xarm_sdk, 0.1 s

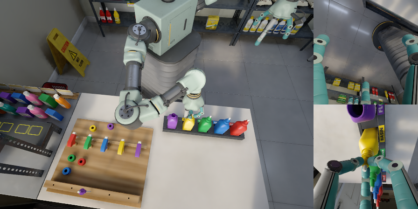R 423 -240 181, 22 -5 -97, 7 100 -3, 10, tips 0 -13 145, 11 6 145, -11 7 145. L 451 199 416, 0 0 -100, 0 -100 0, 142, tips 0 82 147, 71 -41 147, -71 -41 147. Base. Camera 526 -591 879, -34 34 -88, 72 69 -1
right.set_servo_cartesian([423.1, -240.3, 180.7, -178.2, 12.7, 176.3])
right.set_gripper_position(57)
right.move_thumb(0.0, -12.6, 145.3)
right.move_index(11.0, 6.1, 145.0)
right.move_middle(-11.3, 6.6, 144.9)
left.set_servo_cartesian([451.0, 199.5, 416.0, -179.9, 0.1, 0.0])
left.set_gripper_position(850)
left.move_thumb(0.0, 82.0, 146.6)
left.move_index(71.1, -41.1, 146.5)
left.move_middle(-71.1, -41.0, 146.5)
base.move(0.0, 0.0, 0.0)

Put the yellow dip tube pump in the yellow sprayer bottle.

right.set_servo_cartesian([423.2, -240.3, 179.7, -178.2, 12.8, 176.3])
right.set_gripper_position(0)
right.move_thumb(0.0, -7.5, 143.1)
right.move_index(3.4, 2.1, 141.1)
right.move_middle(-4.7, 2.7, 141.4)
left.set_servo_cartesian([451.2, 199.8, 415.9, -180.0, 0.0, 0.0])
